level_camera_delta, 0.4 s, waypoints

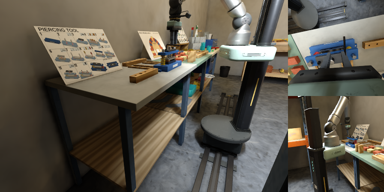R 191 29 976, 0 100 0, -62 0 -79, 33. Base. Camera 1020, -1 38 93, 100 3 0

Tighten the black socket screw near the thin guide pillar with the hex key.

R456485497500500500500 B500500500
